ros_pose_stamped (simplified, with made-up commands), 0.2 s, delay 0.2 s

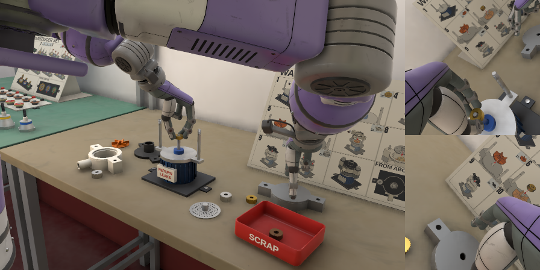R 550 -268 50, 0 0 -100, 91 41 0, 96, tips 15 -12 123, 23 101 126, 6 106 126, -10 40 66. L 469 3 126, 0 1 -100, -94 34 0, 14, tips 15 -33 124, 24 -62 125, 6 -60 125, -10 -43 56. Base. Camera -167 -525 416, 77 55 -33, 59 -81 3
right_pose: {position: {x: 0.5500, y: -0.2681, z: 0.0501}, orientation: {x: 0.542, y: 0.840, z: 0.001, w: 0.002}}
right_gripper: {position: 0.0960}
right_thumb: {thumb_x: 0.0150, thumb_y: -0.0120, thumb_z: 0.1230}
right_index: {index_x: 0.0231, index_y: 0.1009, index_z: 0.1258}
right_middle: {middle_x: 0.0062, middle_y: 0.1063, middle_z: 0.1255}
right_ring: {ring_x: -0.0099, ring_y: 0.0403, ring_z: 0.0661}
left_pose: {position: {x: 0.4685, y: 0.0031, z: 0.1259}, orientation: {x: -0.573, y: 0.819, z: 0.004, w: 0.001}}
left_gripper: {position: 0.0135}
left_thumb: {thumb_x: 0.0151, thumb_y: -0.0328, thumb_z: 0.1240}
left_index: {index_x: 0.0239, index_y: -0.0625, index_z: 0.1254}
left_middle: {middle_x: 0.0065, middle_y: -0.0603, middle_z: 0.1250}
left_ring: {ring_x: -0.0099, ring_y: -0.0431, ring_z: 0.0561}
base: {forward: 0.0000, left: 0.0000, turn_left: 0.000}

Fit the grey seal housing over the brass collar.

right_pose: {position: {x: 0.5494, y: -0.2672, z: 0.0399}, orientation: {x: 0.537, y: 0.844, z: 0.001, w: 0.002}}
right_thumb: {thumb_x: 0.0151, thumb_y: -0.0123, thumb_z: 0.1233}
right_index: {index_x: 0.0234, index_y: 0.1054, index_z: 0.1239}
right_middle: {middle_x: 0.0061, middle_y: 0.1065, middle_z: 0.1255}
right_ring: {ring_x: -0.0099, ring_y: 0.0402, ring_z: 0.0662}
left_pose: {position: {x: 0.4684, y: 0.0032, z: 0.1164}, orientation: {x: -0.573, y: 0.819, z: 0.003, w: 0.002}}
left_gripper: {position: 0.0000}
left_thumb: {thumb_x: 0.0168, thumb_y: -0.0428, thumb_z: 0.1210}
left_index: {index_x: 0.0230, index_y: -0.0546, index_z: 0.1225}
left_middle: {middle_x: 0.0063, middle_y: -0.0577, middle_z: 0.1243}
left_ring: {ring_x: -0.0099, ring_y: -0.0432, ring_z: 0.0560}
